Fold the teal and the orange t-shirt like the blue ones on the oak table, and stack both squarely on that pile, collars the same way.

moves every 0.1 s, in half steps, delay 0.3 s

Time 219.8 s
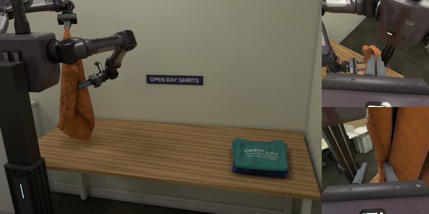C519 R372625716412526460459500591039e454554676 L361545738510559420401499487003e281510730

hold
hold
hold
hold
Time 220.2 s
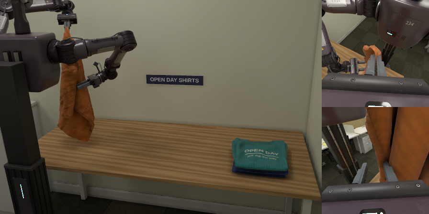C519 R371625716412526460459500591039e454555676 L361545738510559420401499487003e281510730

hold
hold
hold
hold
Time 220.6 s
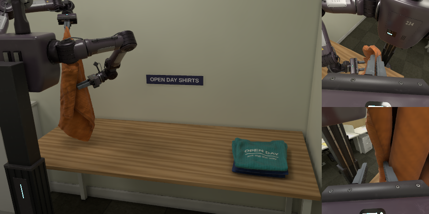C519 R371625716412526460459500591039e454555676 L361545738510559420401499487003e281510730

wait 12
R498498499
R499498502
R503496505
R504496507
R504496509
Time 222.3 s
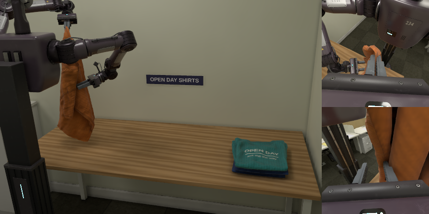C519 R371625716412526460459500591039e454555676 L361545738510559420401499487003e281510730

R503496511
R499496512
R494498513
R494498513
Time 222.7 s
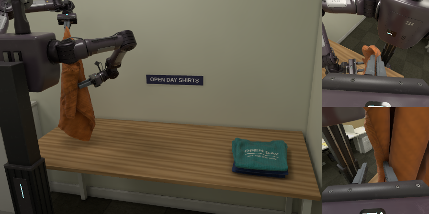C519 R373624718412526460459500591039e453555677 L361545738510559420401499487003e281510730

R493498512
R490498508
R485500502
R483502502
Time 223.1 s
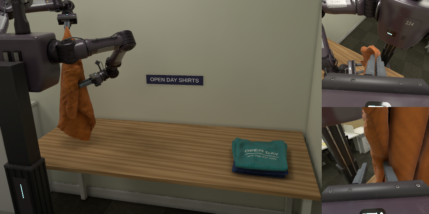C519 R373624721412526460459500591039e452555679 L361545738510559420401499487003e281510730

R482502499
R483502495
R483502493
R483504493
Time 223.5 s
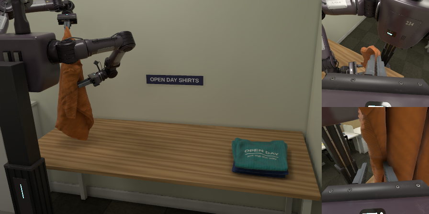C519 R370624723412526460459500591039e451556681 L361545738510559420401499487003e281510730

R484504491
R482502491
R484502491
R484502491
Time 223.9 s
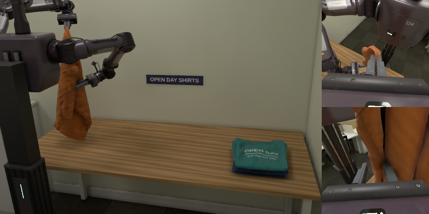C519 R367625722412526460459500591039e451557681 L361545738510559420401499487003e281510730

R485502494
R489502495
R491500495
hold
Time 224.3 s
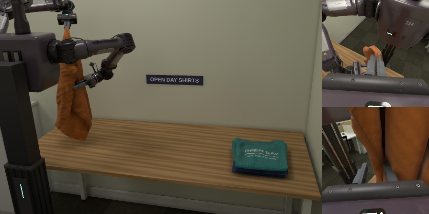C519 R364626720412526460459500591039e451558681 L361545738510559420401499487003e281510730

hold
hold
hold
hold
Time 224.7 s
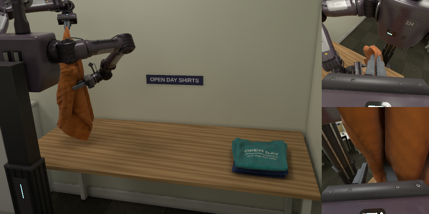C519 R362626720412526460459500591039e451559682 L361545738510559420401499487003e281510730

hold
hold
hold
hold
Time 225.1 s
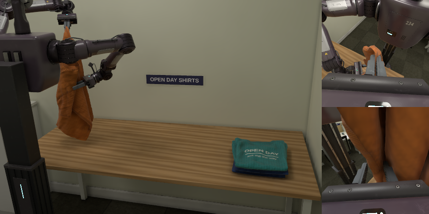C519 R363626720412526460459500591039e451559682 L361545738510559420401499487003e281510730

hold
hold
hold
hold
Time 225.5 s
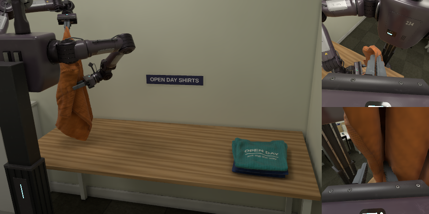C519 R363626720412526460459500591039e451559682 L361545738510559420401499487003e281510730

hold
hold
hold
hold
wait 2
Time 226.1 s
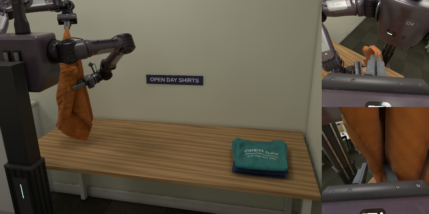C519 R363626720412526460459500591039e451559682 L361545738510559420401499487003e281510730

hold
hold
R497500497500500500494
R496500499
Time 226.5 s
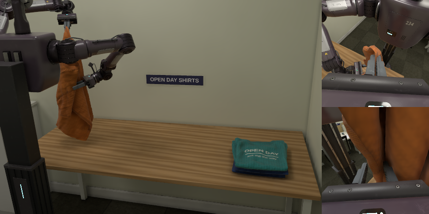C519 R363626720412526460459500591039e451559682 L361545738510559420401499487003e281510730

R498502499500500500487
R498502499
R496502501500500500494
R496502501
R496502499502500501490
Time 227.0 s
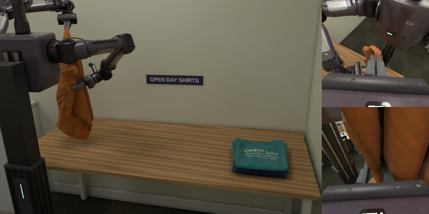C519 R363627720412526460459500591026e451559682 L361545738510559420401499487003e281510730

R496502499502500501490
R496502499500500500503
hold
hold
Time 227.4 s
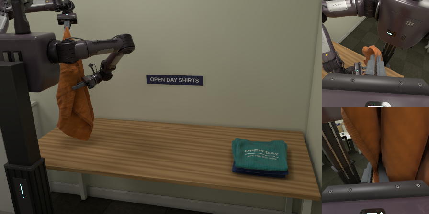C519 R362627721412526460459500591010e450560682 L361545738510559420401499487003e281510730

R498498499500500500494
hold
R497500497
hold
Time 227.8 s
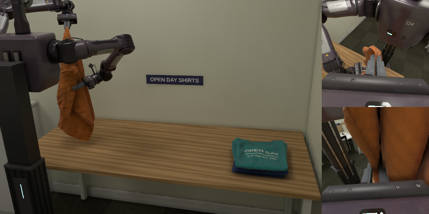C519 R362628721412525460459500591013e450560683 L361545738510559420401499487003e281510730

R497498497501500498504
hold
hold
R499500498500500500495
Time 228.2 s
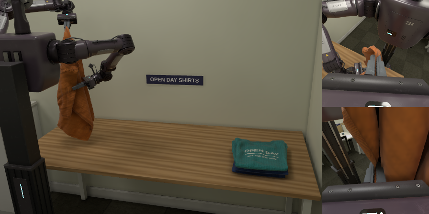C519 R362628721412525460459500591004e450560683 L361545738510559420401499487003e281510730

hold
hold
hold
hold
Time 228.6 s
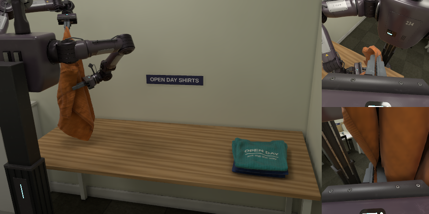C519 R362628721412526460459500591007e450560683 L361545738510559420401499487003e281510730

hold
hold
hold
hold
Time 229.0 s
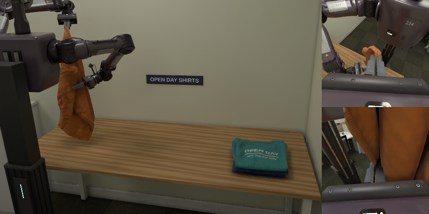C519 R362628721412526460459500591003e450560683 L361545738510559420401499487003e281510730

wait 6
R501496498500502500500 L494498498501498498500
R505494497500504500500 L490498499501494498500
R511492497501508498500 L488498499498490499500
R514490495501510498500 L485498500498486499500
R518490496501512498500 L484500500500482500500
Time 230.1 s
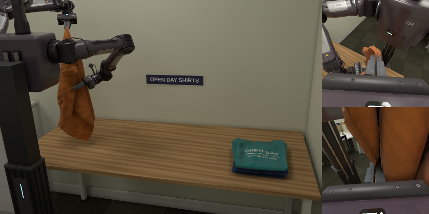C519 R362628721412526461459500591003e450560682 L361545738511559420401500486003e281510730

R519490497500512500500 L483498502500480500500
R520488495500512500500 L483498502500480500500
R520488495501514498500 L482500504501480498500
R521488497501514498500 L482500504499480498500
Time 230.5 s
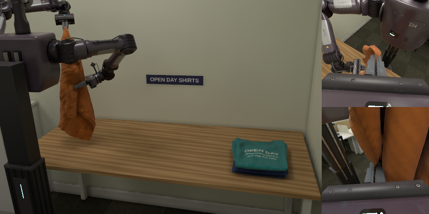C519 R366626720409527467466500594003e454559676 L358545738520559421403500476003e274511730

R521488497501512498500 L483500502498480499500
R521488497501512498500 L485498502500480500500
R520488495501514498500 L484498504500480500500
R522488496501514498500 L482500504498480499500
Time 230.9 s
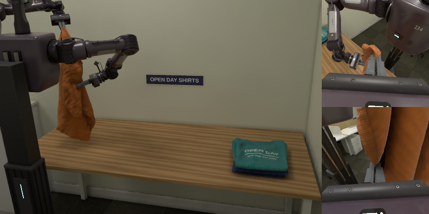C519 R371624720407527477476500597003e458559667 L355546739532558425408500461003e264513730

R522486496500512500500 L483500502498482499500
R518482501501512498500 L480500505500482500500
R514478504501512498500 L476500506501480498500
R514476504499512498500 L474500505499480498500e463528500
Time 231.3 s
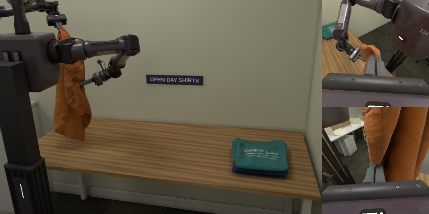C519 R377621720405529486486500599003e460558658 L352546741543558431415500447003e255517730

R512476503499510498500 L474500505499480498500
R514476504501510498500 L476500506499480498500
R514476504501512498500 L476500506498480499500
R514474504501512498500 L476500504498482499500
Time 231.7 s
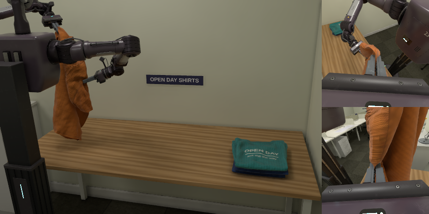C519 R381617720405530495495500600003e461558650 L348546742553557438424500435003e246522729

R514474504501510498500 L476500504501482498500
R514476504501510498500 L476500506501480498500
R514474504499512498500 L476500506498480499500
R514472504499512496500 L475500508498480499500
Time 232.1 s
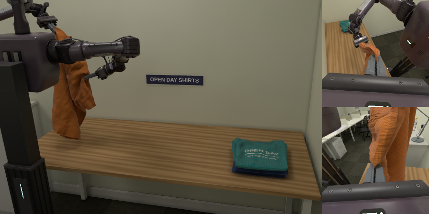C519 R384612722405532503503500600003e461558643 L343547744563556446435500424003e237527727

R514470504501512496500 L473500507501480498500
R513462506501512496500 L473500507501480498500
R511454505499512496500 L473500507501482498500
R511452505499514496500 L473500509501482498500
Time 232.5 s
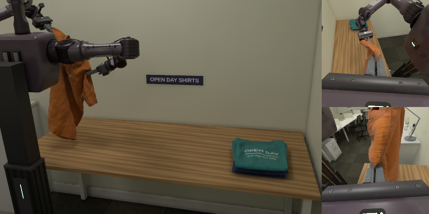C519 R388606723407534511512500599003e461559636 L338547746571555456447500415003e229532723

R511450507499514496500 L472500511498480499500
R511450507499512496500 L472500511498480499500
R511452507499512496500 L473502509501482498500
R511452507499514496500 L473502509501482498500
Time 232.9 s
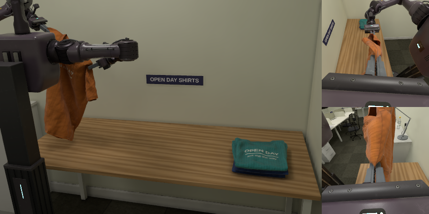C519 R391597725409537520522500598003e460560630 L332547748577554467460501408003e222537718

R511452507499514496500 L473500509500482500500
R509450505499512498500 L475500508500482500500
R509450505499512498500 L478500504501484498500
R507450506499512496500 L482500504501488498500
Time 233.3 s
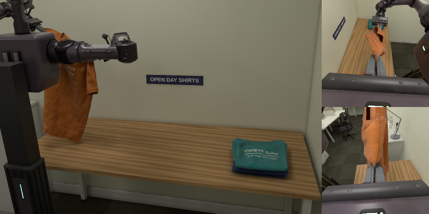C519 R393587727413540529531500595003e459561626 L327548751582553478474500404003e217542713

R505452505499510496500 L485500502501490498500
R503452505499508498500 L487500501499490498500
R503450505499508498500 L487502501499488498500
R505448503499510496500 L485502500500490500500
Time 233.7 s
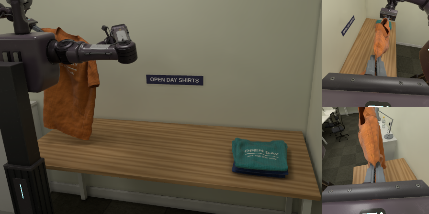C519 R395576729417543536540500592003e459560624 L322548753584553488485501401003e213546709

R505450503499510496500 L485500500501490498500
R503450503499510498500 L487500501501490498500
R503450503497510497500 L487500501501490498500
R503454503499508498500 L487498501501490498500
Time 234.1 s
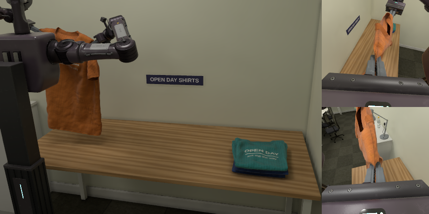C519 R397565730421546541546500589003e460559626 L319549754585552494493500400003e211549706

R503460503499508498500 L488500499501492498500
R504468501499506498500 L490500499500494500500
R502476501501504498500 L494500500500494500500
hold
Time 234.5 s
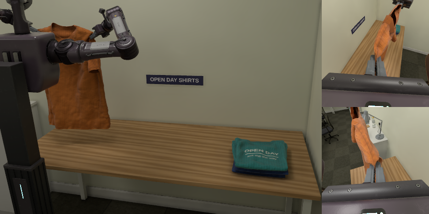C519 R397555731425548546552500585003e460556629 L317549755586551501501500400003e209552703

R501496498 L499498496
hold
hold
hold
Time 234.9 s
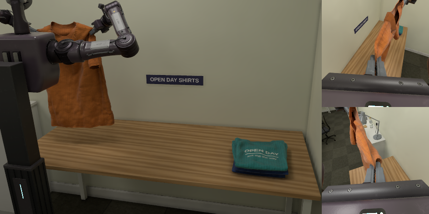C519 R398550732428550548555500584003e460554631 L315550755586550504505500400003e209553701

hold
R501498496
L501498498
hold
